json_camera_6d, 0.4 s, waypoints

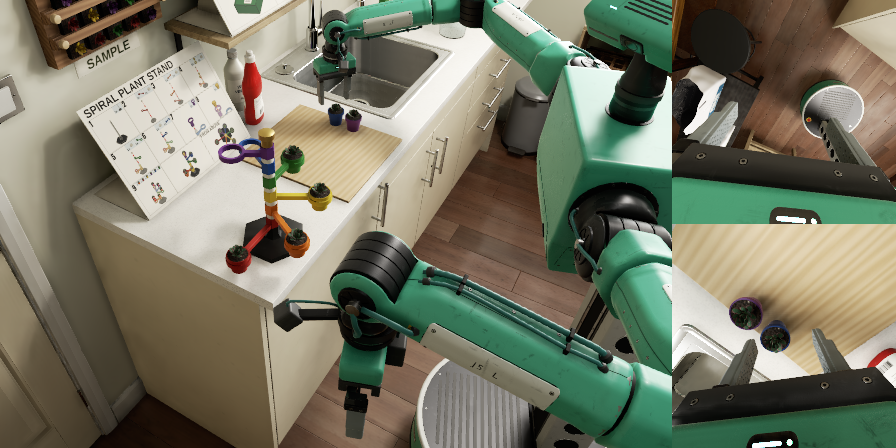R -6 -365 1644, -2 73 69, -91 27 -32, 68. L 33 204 723, -2 73 69, 18 -67 72, 110. Base. Camera 979, 3 -73 -69
{"right": {"position": [-0.006, -0.365, 1.644], "rotation": [0.417, 0.630, -0.655, -0.909, 0.271, -0.317], "gripper": 0.068}, "left": {"position": [0.033, 0.204, 0.723], "rotation": [-0.984, -0.140, 0.113, 0.179, -0.674, 0.717], "gripper": 0.110}, "base": [0.000, 0.000, 0.000]}

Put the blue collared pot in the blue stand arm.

{"right": {"position": [0.001, -0.372, 1.677], "rotation": [0.496, 0.606, -0.622, -0.868, 0.322, -0.378], "gripper": 0.068}, "left": {"position": [0.033, 0.204, 0.723], "rotation": [-0.984, -0.141, 0.113, 0.179, -0.674, 0.717], "gripper": 0.110}, "base": [0.000, 0.000, 0.000]}
